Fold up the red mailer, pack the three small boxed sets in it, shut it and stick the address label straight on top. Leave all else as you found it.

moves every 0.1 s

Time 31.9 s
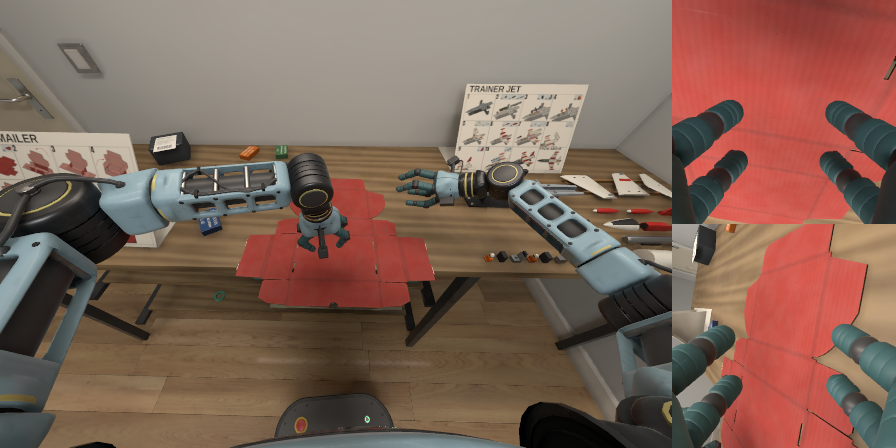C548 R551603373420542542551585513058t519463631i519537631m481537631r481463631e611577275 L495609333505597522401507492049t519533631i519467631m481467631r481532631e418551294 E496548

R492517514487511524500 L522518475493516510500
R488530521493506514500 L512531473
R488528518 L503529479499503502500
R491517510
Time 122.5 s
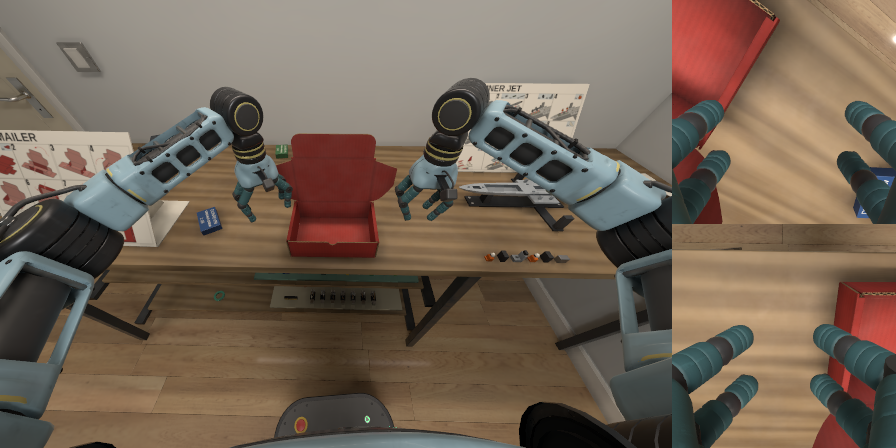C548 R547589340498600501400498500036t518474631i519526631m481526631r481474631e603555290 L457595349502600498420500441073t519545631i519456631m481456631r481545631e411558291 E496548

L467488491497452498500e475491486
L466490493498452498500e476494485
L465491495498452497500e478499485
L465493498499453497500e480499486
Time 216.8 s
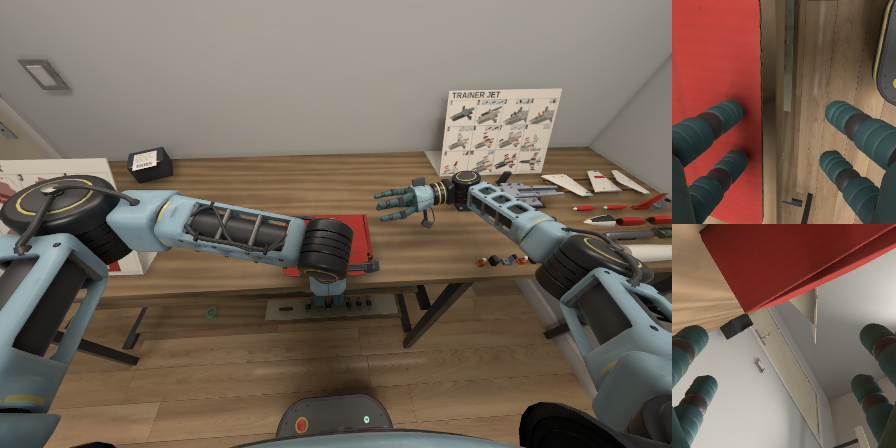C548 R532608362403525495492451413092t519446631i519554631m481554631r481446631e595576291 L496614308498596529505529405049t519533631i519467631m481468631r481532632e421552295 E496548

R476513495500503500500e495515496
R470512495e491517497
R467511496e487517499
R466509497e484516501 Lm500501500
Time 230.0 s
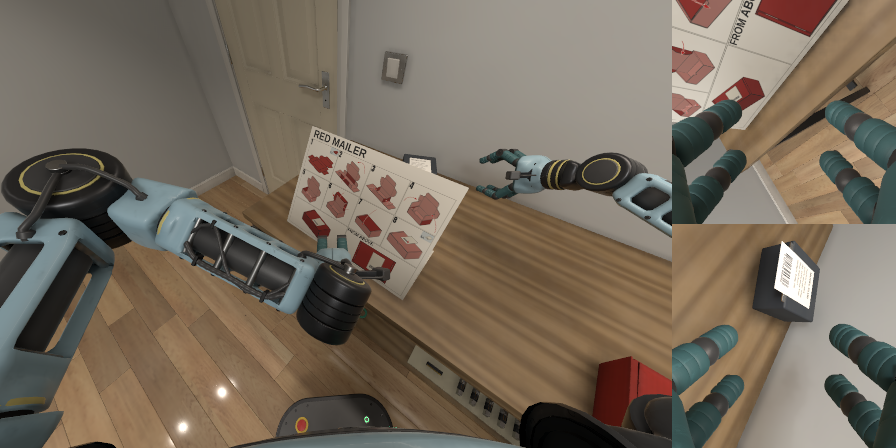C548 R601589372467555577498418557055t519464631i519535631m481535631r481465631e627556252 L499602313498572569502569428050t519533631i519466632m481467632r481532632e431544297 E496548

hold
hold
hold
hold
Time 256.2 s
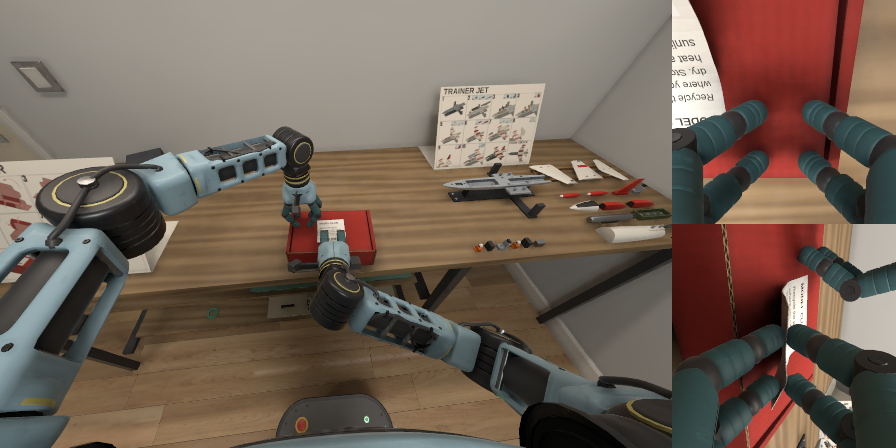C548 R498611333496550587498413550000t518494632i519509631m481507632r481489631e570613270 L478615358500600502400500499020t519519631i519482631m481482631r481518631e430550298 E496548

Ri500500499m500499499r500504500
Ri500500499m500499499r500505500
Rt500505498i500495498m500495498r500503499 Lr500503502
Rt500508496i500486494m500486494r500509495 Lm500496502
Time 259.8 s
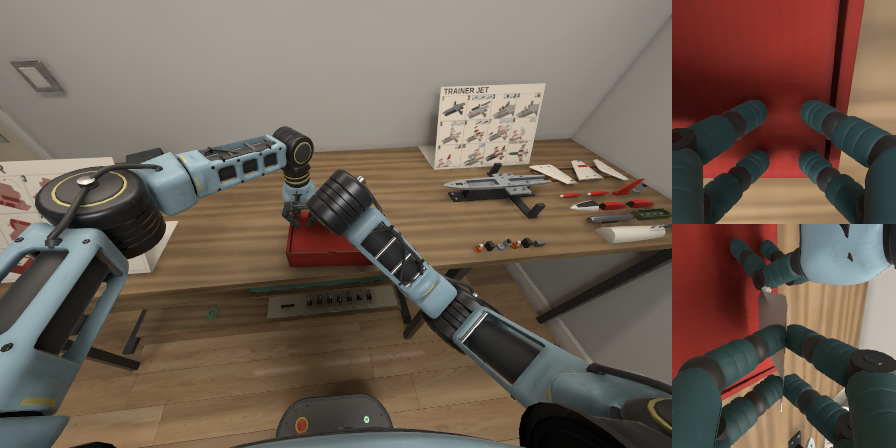C548 R500590343497571571497429571000t519495631i519506631m481504631r481493630e554603285 L478615358500600502400500499019t519518631i519482631m481482631r481518631e430550298 E496548

R501500496502500500500e505500500 L499499498t500508500i500492500m500485501r500515501
R501500493504500500500 L497492498m500483501r500517501
R501500490507500500500r500516492 L493483498m500482501r500518501
R501501490510500501500 L489475498m500493500r500507500
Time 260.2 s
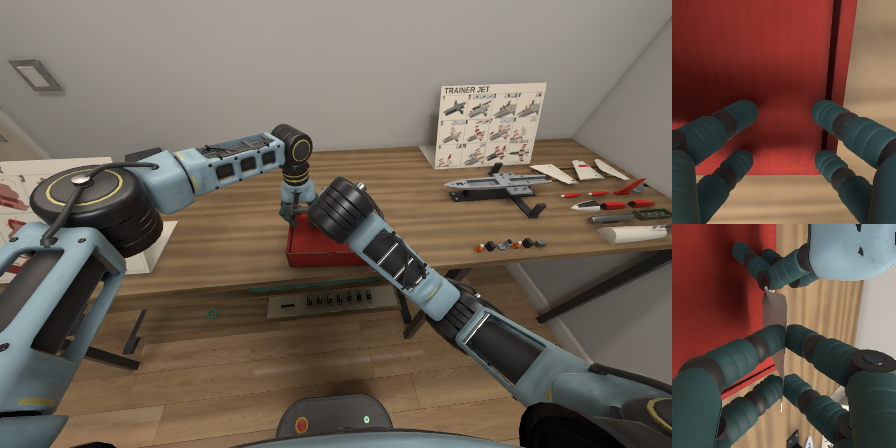C548 R500590341497569572497427569000t519495631i519506631m481504631r481493630e556603284 L478614357500600501400500499032t519524631i519476631m481471632r481529632e429549297 E496548

R500503490514501501500 L482470497m500503499r500496499
R499505493518501501500 L478468498m500507499r500493499e486483495
R498507496521501501500 L479469499r500493499
R497510498523501501500 L484470499
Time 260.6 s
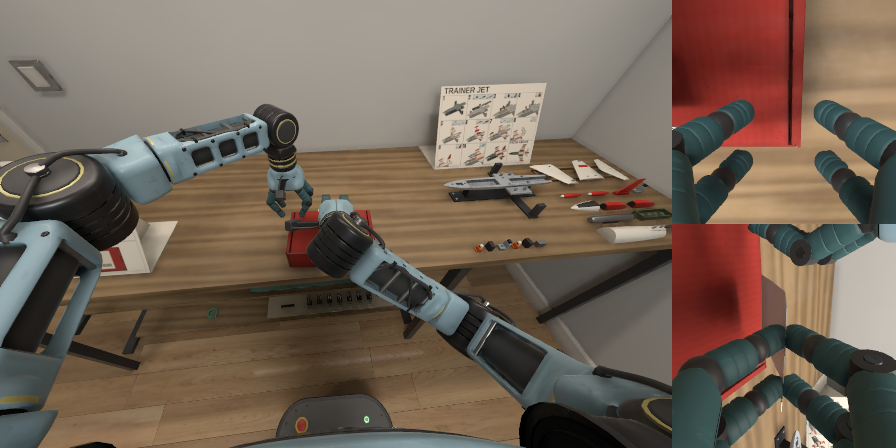C548 R500591339497556583498417556000t519495631i519506631m481504631r481493630e562606280 L472604357500600501400500499035t519526631i519474631m481471631r481529631e424544296 E496548

R496511500525501501500 L492472499m500502500
R495512501524500501500 L497474499
R496508501518500500500 L499481499
hold
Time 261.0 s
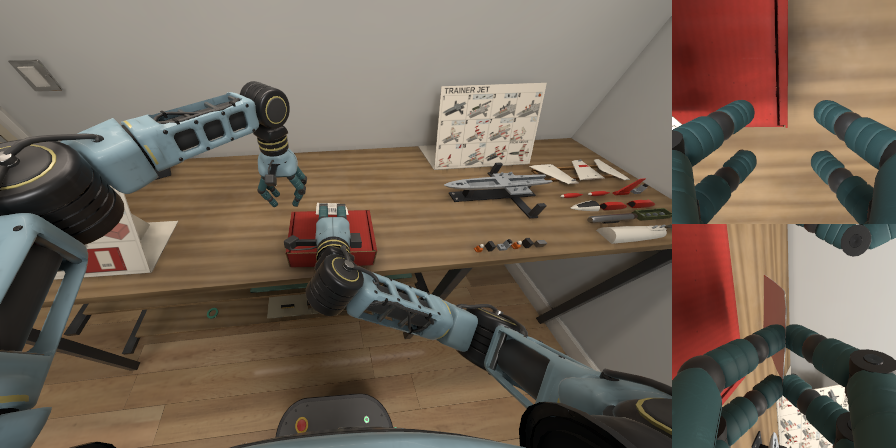C548 R498594340497529596499404529000t518495631i519506631m481504631r481493630e569608276 L469594357500600500400500499035t519526631i519474631m481474631r481526631e423540295 E496548

hold
R500500499
hold
hold
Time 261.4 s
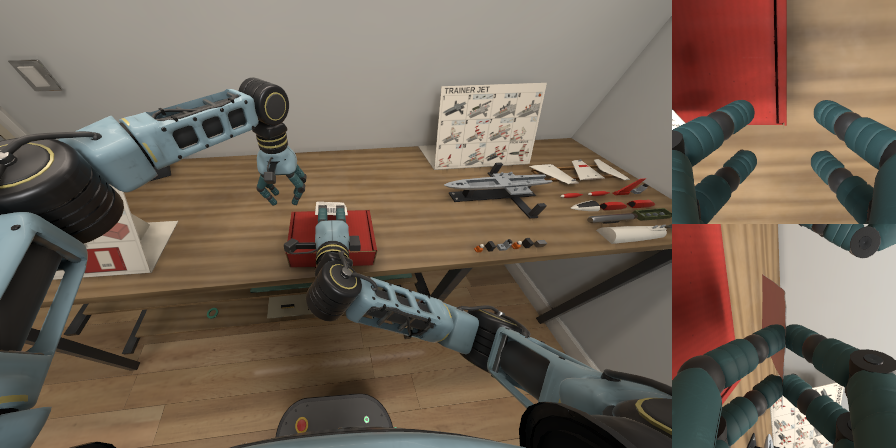C548 R498594340497526597499403526000t518495631i519506631m481504631r481493630e569609276 L469594357500600500400500499035t519526631i519474631m481474631r481526631e423540295 E496548

hold
hold
R500499498 L501500498
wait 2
L501499499
hold
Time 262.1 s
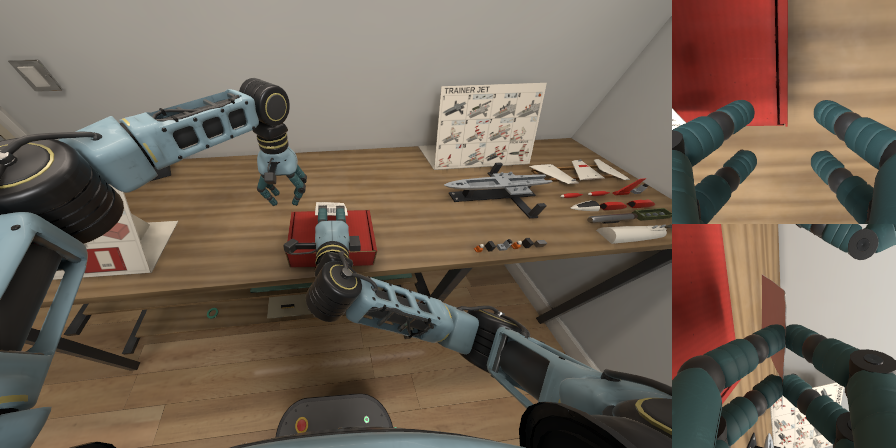C548 R498594340497526597499403526000t518495631i519506631m481504631r481493630e569609276 L469594357500600500400500499035t519526631i519474631m481474631r481526631e423540295 E496548

hold
hold
R500513497499500500500e504500497 L514501498
R500525495498501500500e505503494 L527503498500499500500
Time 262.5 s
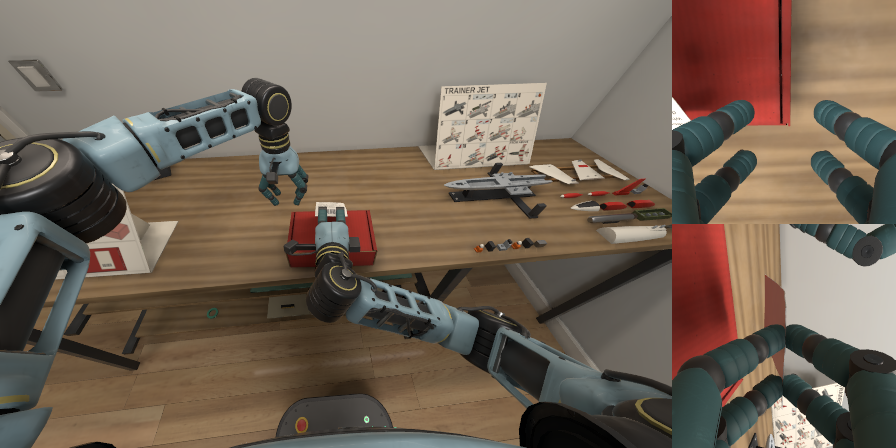C548 R498596340498526596499404526000t518495631i519506631m481504631r481493630e570609276 L471594357500600500400500499035t519526631i519474631m481474631r481526631e424540295 E496548

R500533494496501500500 L539506498
R501532495494501500500 L542508498500498500500
R501527496492500500500 L542511498
R500522497490500500500 L542513499
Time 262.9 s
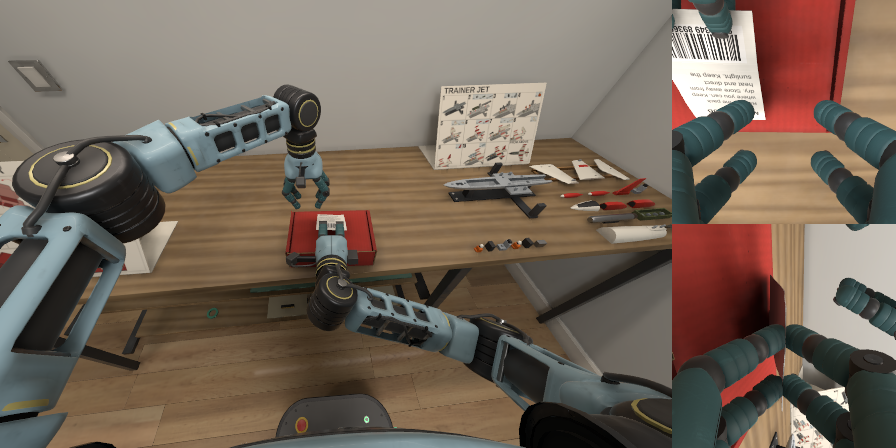C548 R498607338498533594499406533000t518495631i519506631m481504631r481493630e570610273 L484597357500600500400500497035t519526631i519474631m481474631r481526631e434542297 E496548

R500518497486500500500 L541518500
R500515497483500500500 L538522500
R500512497480500500500 L528527499e529514500
R500510496479500500500 L517530499e519515500
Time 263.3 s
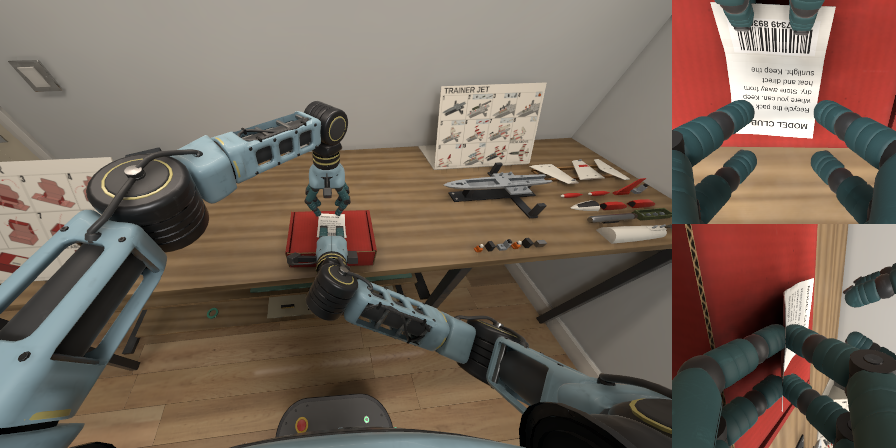C548 R498612337499551586499414551000t518495631i519506631m481504631r481493630e568611272 L496605357500600499400500497035t519526631i519474631m481474631r481526631e447546298 E496548

R499506497484500500500 L507529499e509514500
L502526499e505512500
L499520499
L499515499
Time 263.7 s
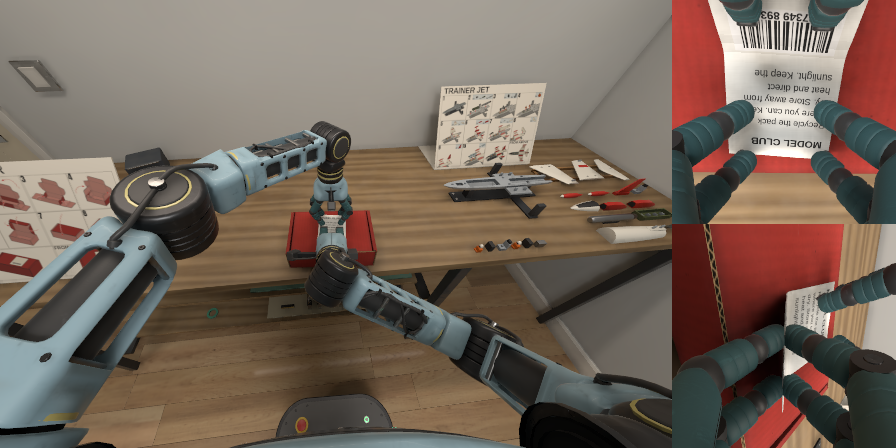C548 R498614337499560580499420560000t518495631i519506631m481504631r481493630e566611273 L497614357500600500400500497035t519526631i519474631m481474631r481526631e449550298 E496548

R500500499 L499510498
L499508498
L499507499
L500509499
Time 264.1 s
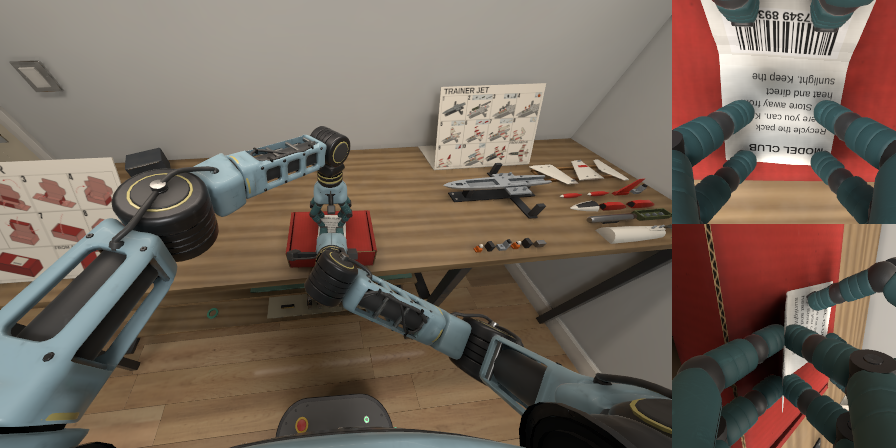C548 R498614337499560580499420560000t518495631i519506631m481504631r481493630e566611273 L497615358500600501400500497035t519526631i519474631m481474631r481526630e449552298 E496548

L500511499
L499512499
L499513499r500499501
Lt499500500
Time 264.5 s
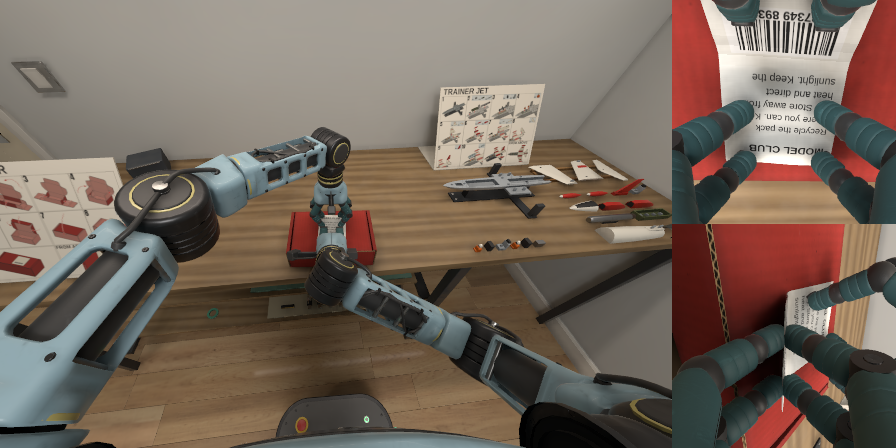C548 R498614338499560580499420560000t518495631i519506631m481504631r481493630e566611274 L497616358500600502400500497036t519526631i519474631m481474630r481526630e449552299 E496548

hold
Lt499501501r500499502
hold
Lt500501501m500501501
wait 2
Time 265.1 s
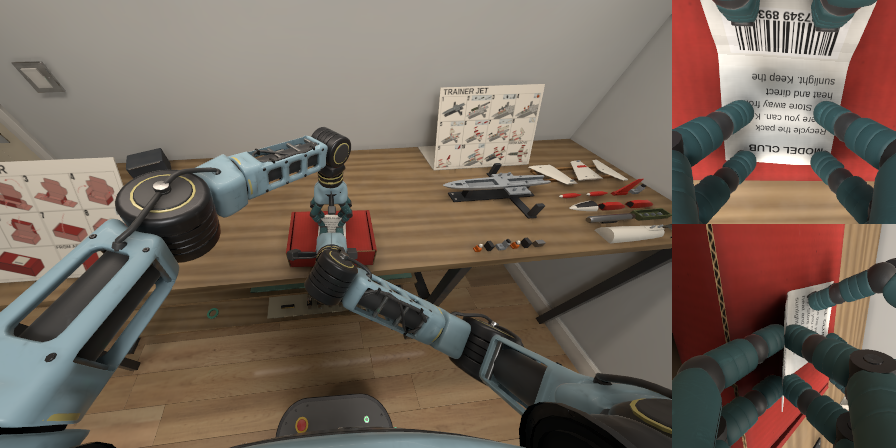C548 R498614338499560580499420560000t518495631i519506631m481504631r481493630e566611274 L497616358499600502400500497035t518525631i519474631m481474631r481526631e449552299 E496548

R500498500498500500500t500507496i500490495m500490495r500508496
R500497501496500500500t499500500i500499500m500499500r500501500 Lm500501502
R500496501494500500500t500498500i500502500m500502500r500498500 Lt500502501
R500496502493500500500t500496500i500504500m500504500r500496500 Lr500499502
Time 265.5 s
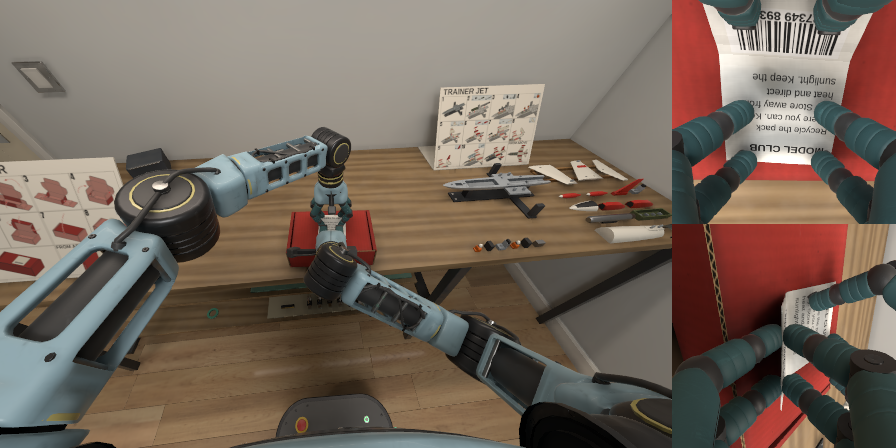C548 R498614338499563577499423563000t518493632i519507631m481506631r481492631e565611275 L498615358500600502400500497036t518526631i519474631m481474631r481527631e449552299 E496548

R500496502493499500500t500489499i500511500m500511500r500489500
R501496502493499500500t500486499i500512500m500514500r500484500 L499513499
R501495502494500501500t500487498i500509500m500511500r500484500
R500495501494500500500t500491498r500487499 Lt500501500
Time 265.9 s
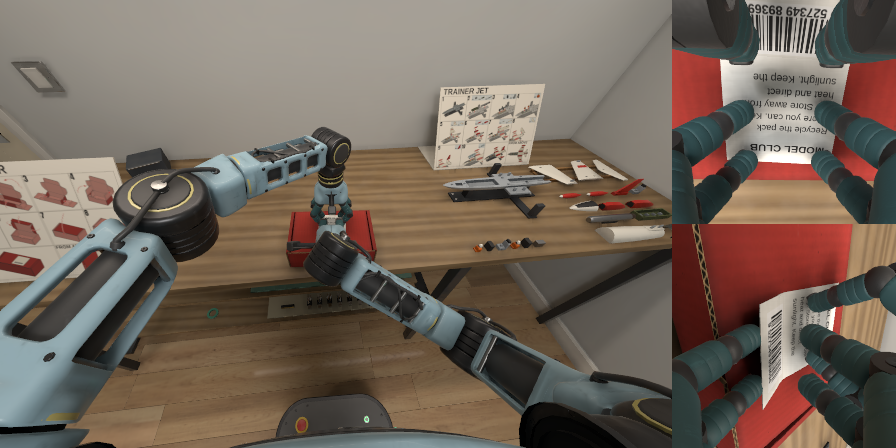C548 R498613339499568573499427568022t519480632i519517631m481517631r481479631e562610276 L498615358500600502400500497036t518526632i519474631m481474631r481527631e449552299 E496548

R500496499495500500500t500495498m500502500 Lm500500501
R500496497496500500500t500499499i500496499m500496499r500499499 Lr500498501
R500497494497500500500t500512497i500482493m500481493r500519495
R501497493497500500500t500524491i500466481m500466481r500537484
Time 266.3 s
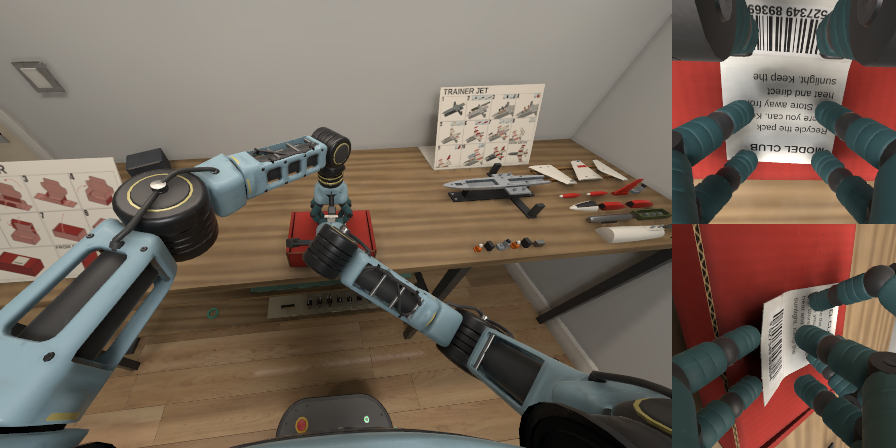C548 R498612338499572570499430572012t519482629i519510628m481510629r481482629e561610277 L497615358500600503400500497036t518526631i519474631m481474631r481527631e449552299 E496548

R501497493t500533483i500459468m500459468r500547470e501499502
R500499497498500500500t500494504i500515505m500515505r500492504
R500500498t500491505 Lt500501499
hold
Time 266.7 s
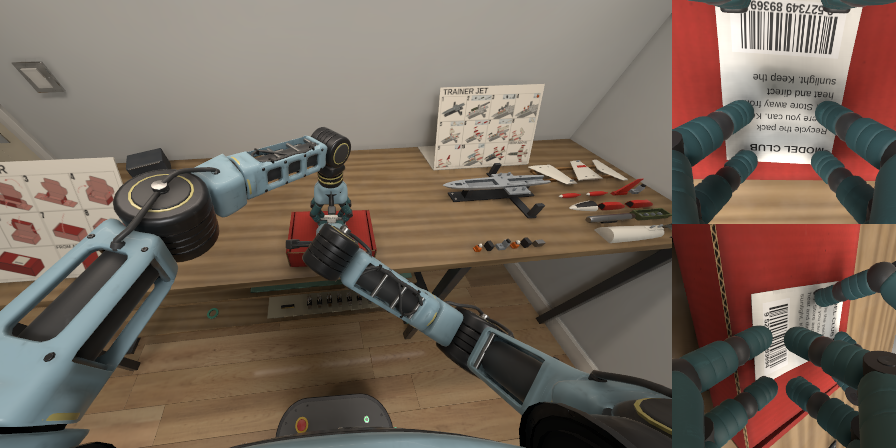C548 R498611337499573569499431573012t519484630i519512629m481512629r481485629e561610278 L497615359500600503400500497037t518527631i519474631m481474631r481527631e449552299 E496548

Lr500497501
Lt500499500m500500501
hold
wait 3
R500501503
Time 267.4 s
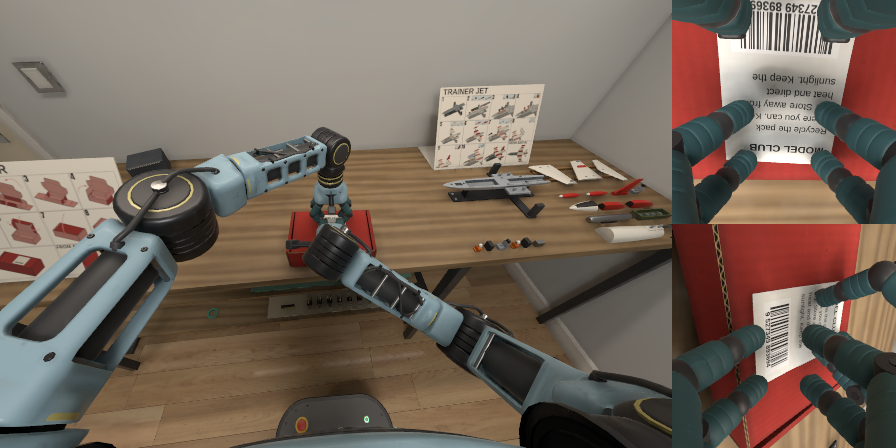C548 R498611336499573568499432573022t519481631i519519631m481518631r481481631e561610278 L497615359500600503400500497036t518526631i519474631m481474631r481526631e449552300 E496548

R499502504
Lr500497500
hold
hold
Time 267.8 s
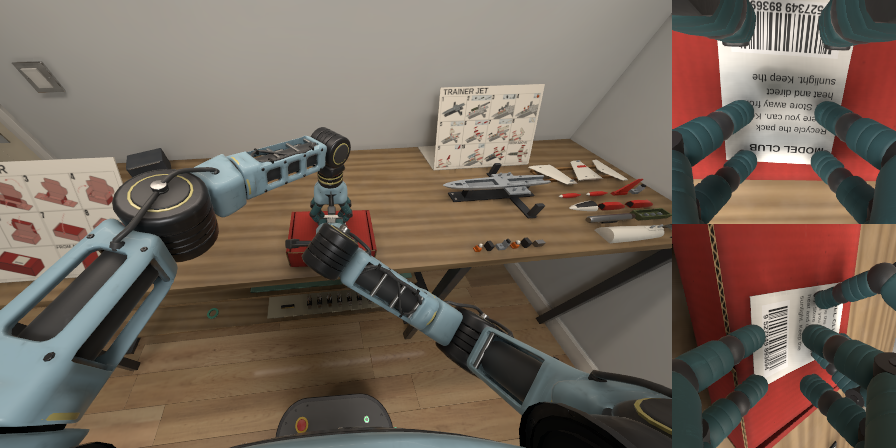C548 R498612337499573568499432573022t519481631i519519631m481518631r481481631e561610278 L497615359500600503400500497036t518526631i519474631m481474631r481526631e449552300 E496548

R501500499502500500500 L499512499
R501497487509500500500 L499507499
R505494475516499500500 L499502499r500497501
R518492476508495500500 L500496499
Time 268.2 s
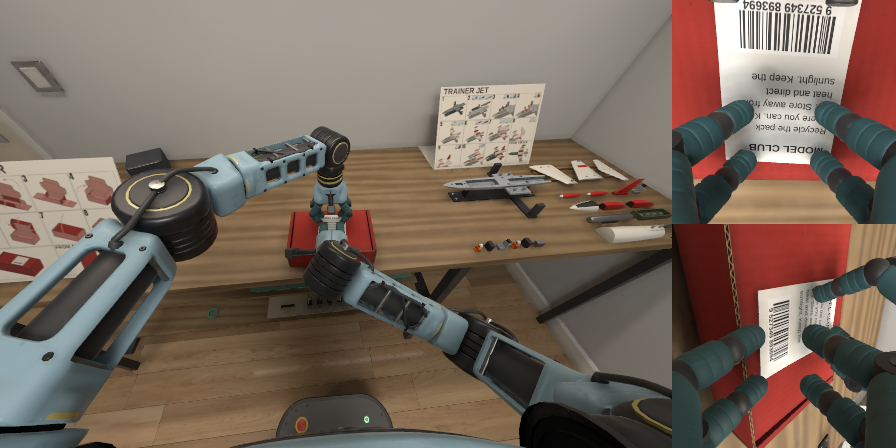C548 R498610333499567574499426567022t519481631i519519631m481519631r481481631e563611275 L497615358500600502400500497036t518526631i519474631m481474631r481526631e448552299 E496548

R535491485495489499500 L500491497
R546490495484485498500 L501485485499501500500m500500499
R551490499481484497500e541489499 L502483471m500500499r500501499
R551490501480485496500 L501488460r500502499
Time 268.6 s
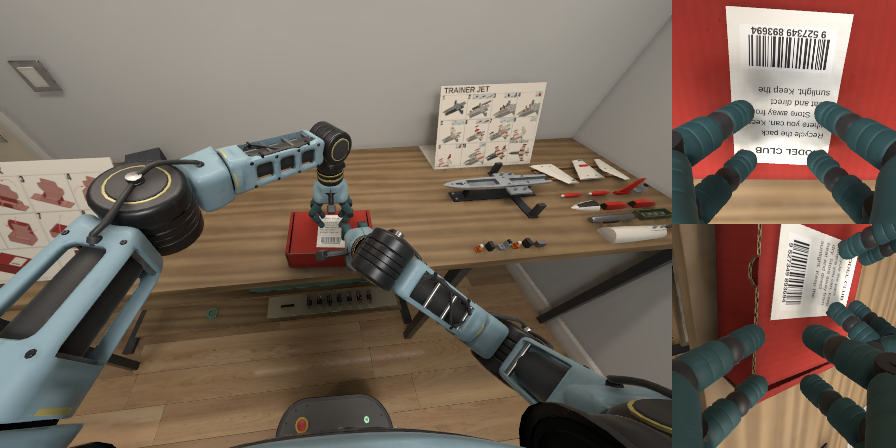C548 R511608329489574566488433573022t519481631i519519631m481519631r481481631e576610271 L497612354500600501400500497036t518526631i519474631m481474631r481524632e444549298 E496548

R551490504481486495500 L500498459e472489499
R551491506481487494500e535478508 L499507468
R551492508481487494500e540470512 L499513479r500501500
R550489511482486494500e543461515 L500514489
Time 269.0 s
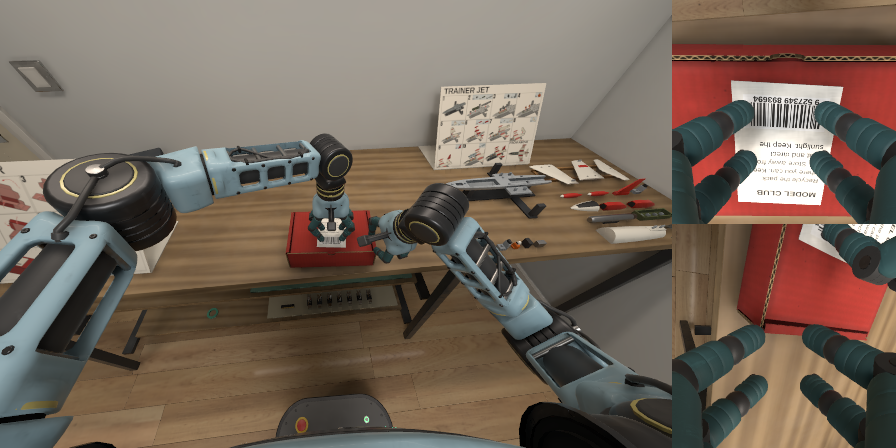C548 R530605331485589544470454583022t519481631i519519631m481519631r481481631e588603274 L498613343500600501400500498036t518526631i519474631m481474631r481526631e436546298 E496548

R549487514484486494500e541457515 L500513495
R547483516485485493500e537453515 L500511498
R544483515486486494500e531455512 L499509498
R531487510490490496500e520467508 L499507498
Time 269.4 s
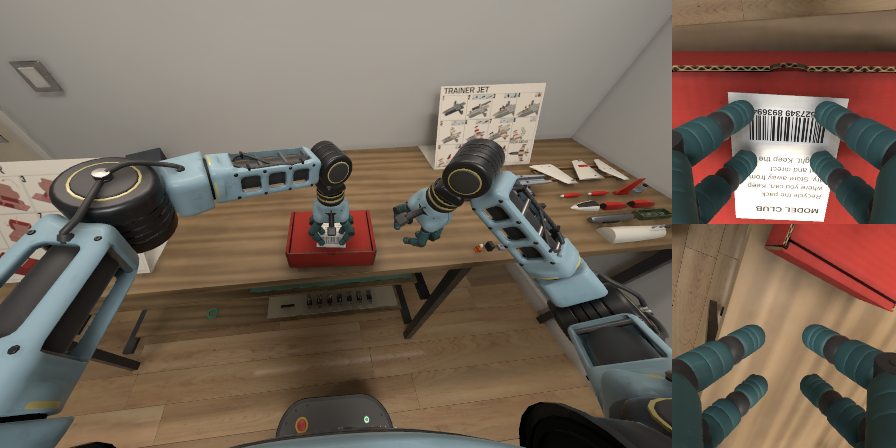C548 R543601335486595527454469583022t519481631i519519631m481519631r481481631e601589278 L498616342500600501400500498036t518526631i519474631m481474631r481526631e436548298 E496548

R516493506
L499507499
Lt500500501
hold
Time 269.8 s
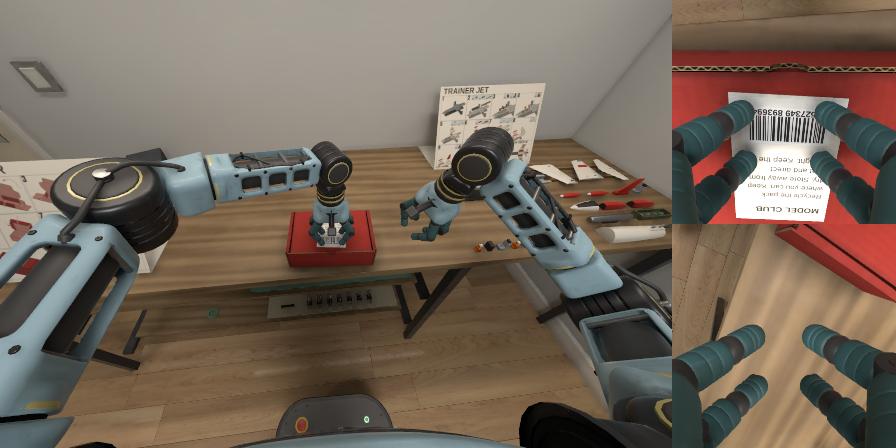C548 R548599337486596522450474583022t519481631i519519631m481519631r481481631e604584279 L498616343500600501400500498036t518526631i519474631m481474631r481526630e436548299 E496548

hold
Lr500501501
Lm500500501
R499500499
hold
Lm500499501r500500501
R499499499 Lr500500502
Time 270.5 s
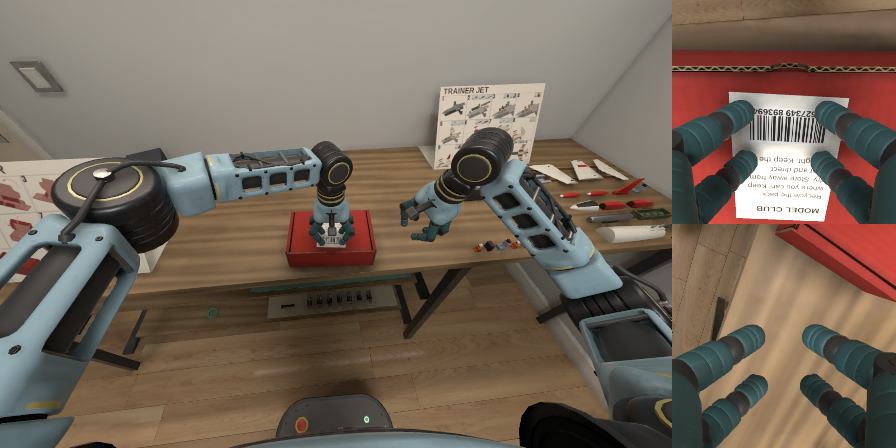C548 R548599337486596522450474583022t519481631i519519631m481519631r481481631e604585279 L498616343500600501400500498036t518526631i519474631m481474631r481526631e436548299 E496548

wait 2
R499500500 Lm500499501
L499504499r500501501
L499498499t501500499
L497490499t500500499
L493480499
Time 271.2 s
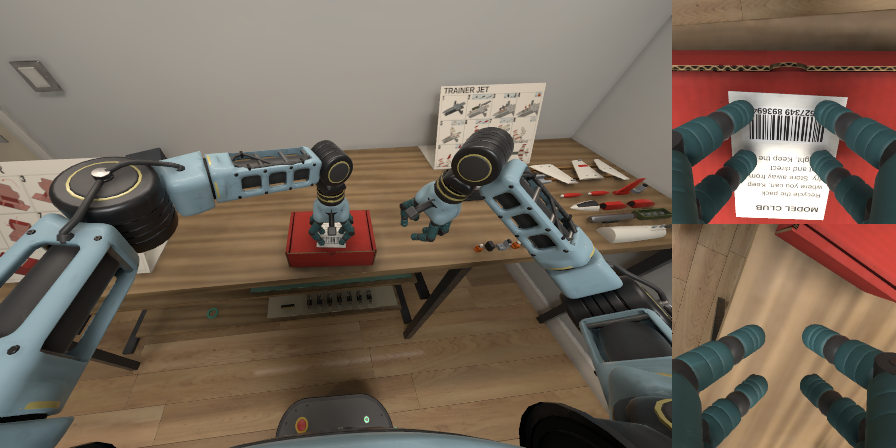C548 R548599336486596522450474583022t519481631i519519631m481519631r481481631e603584279 L498615342500600501400500498036t519526631i519474631m481474631r481526632e436547298 E496548

L487468499
L478459498m500501499r500500499
L468458497
L457464496e465482490
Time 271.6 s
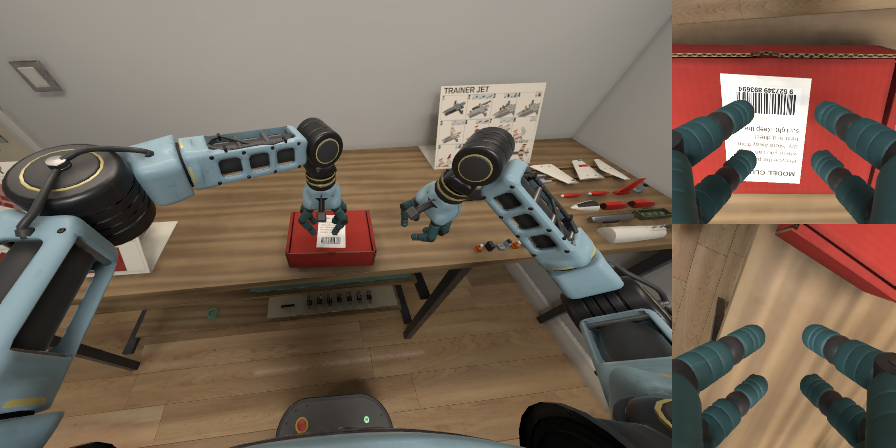C548 R548599336486596522450474583022t519481631i519519631m481519631r481481631e604584279 L493605342500600501400500498036t518526631i519474631m481474631r481526632e429542297 E496548

L450472494e460485487
L445477493e457489484
L444479492e458492482
L443479492e460492480
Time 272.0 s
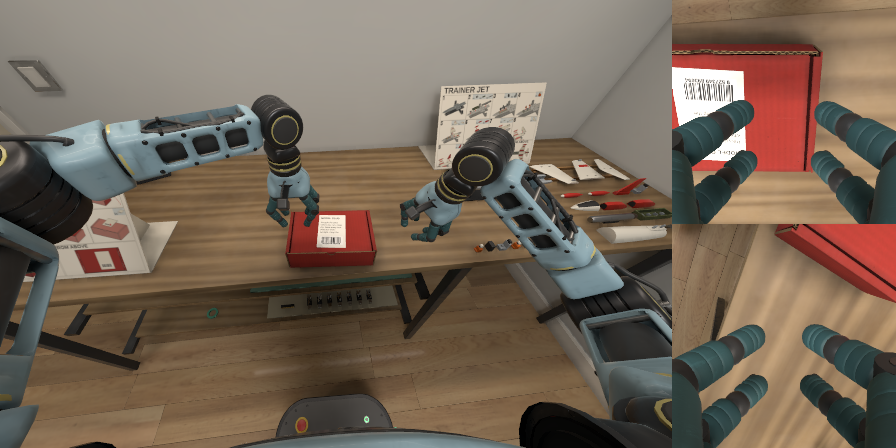C548 R548599336486596522450474583022t519481631i519519631m481519631r481481631e604584279 L475594340501600501400501498036t518526631i519474631m481474631r481526631e415538291 E496548

L453483493e469495483
L470489495
hold
hold
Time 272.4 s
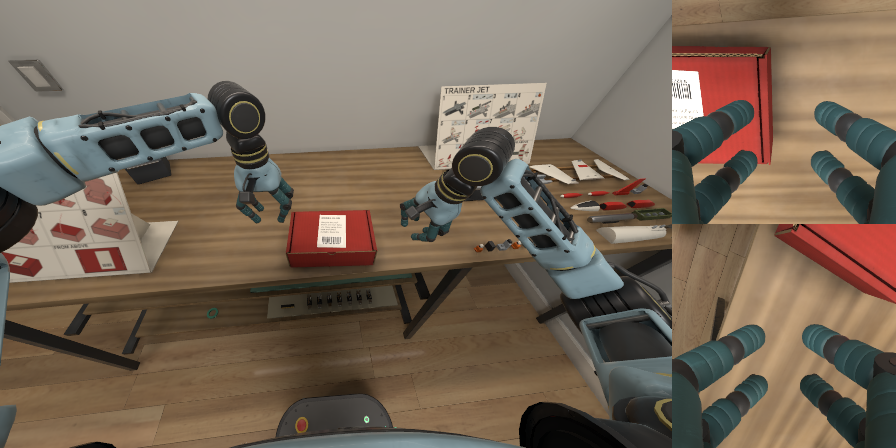C548 R548599336486596522450474583022t519481631i519519631m481519631r481481631e604584279 L463590339501600501400501498036t518526631i519474631m481474631r481526631e406536287 E496548

hold
hold
hold
hold
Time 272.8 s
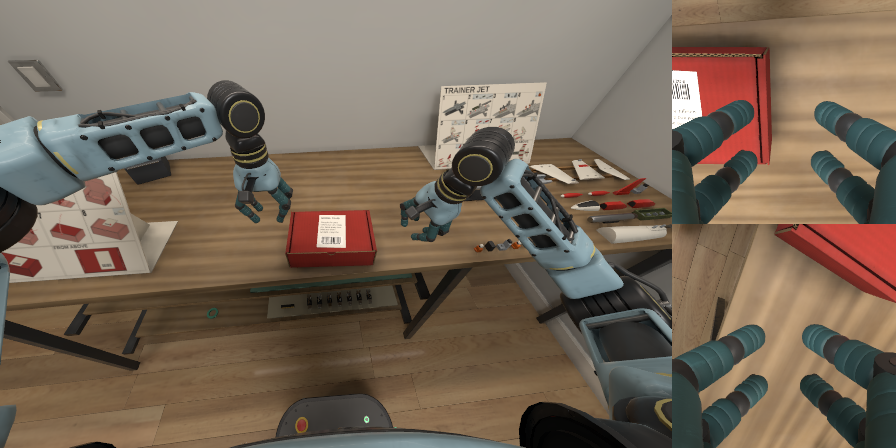C548 R548599336486596522450474583022t519481631i519519631m481519631r481481631e604584279 L463590339500600500400500498036t518526631i519474631m481474631r481526631e406536286 E496548

L499500499
hold
L499500499
L499500499
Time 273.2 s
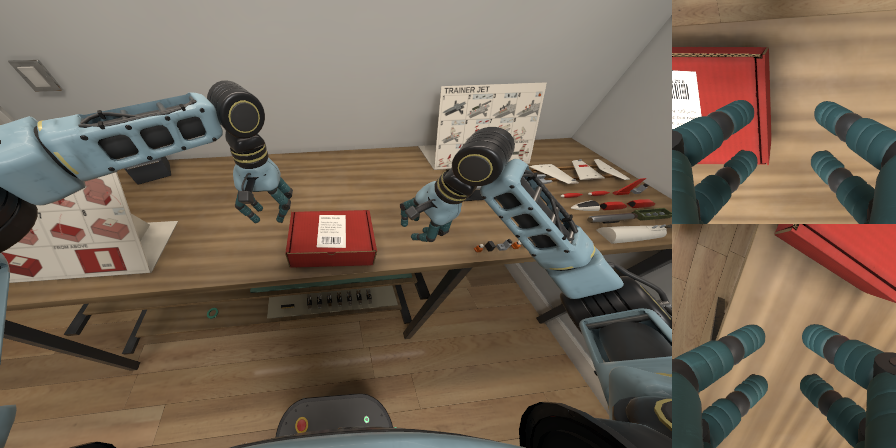C548 R548599336486596522450474583022t519481631i519519631m481519631r481481631e604584279 L463590339500600500400500498036t518526631i519474631m481474631r481526631e406536286 E496548

hold
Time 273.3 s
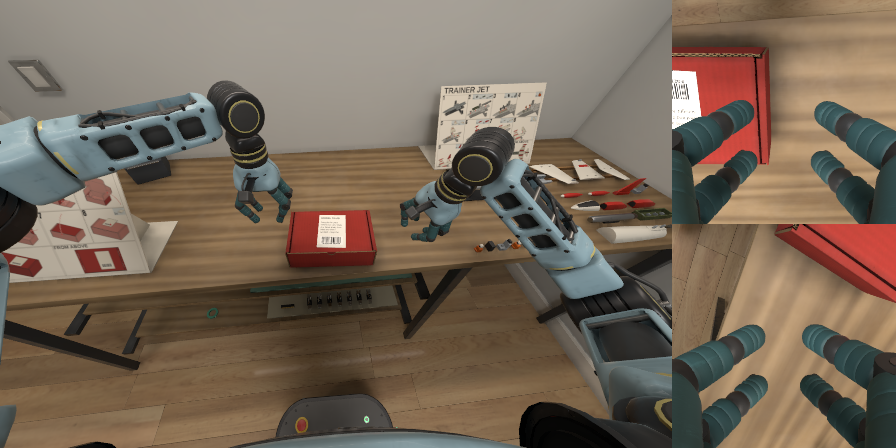C548 R548599336486596522450474583022t519481631i519519631m481519631r481481631e604584279 L463590339500600500400500498036t518526631i519474631m481474631r481526631e406536286 E496548

hold
hold
hold
hold
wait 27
done
